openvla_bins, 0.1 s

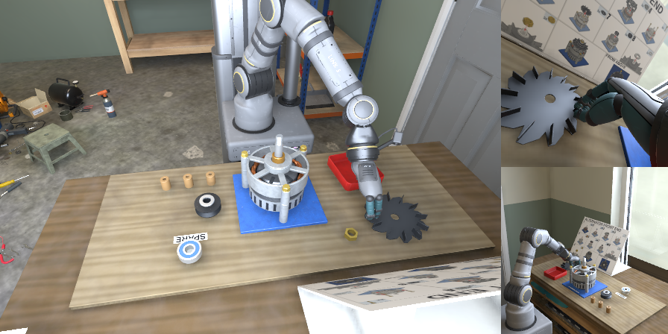R 264 98 634, 21 81 55, -18 59 -79, 0, tips 13 34 104, 20 46 106, 5 46 105. Base. Camera 527, -1 -74 -67

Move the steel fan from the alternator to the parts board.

128 129 128 128 128 128 36 128 125 128 128 131 128 128 131 128 128 128 128
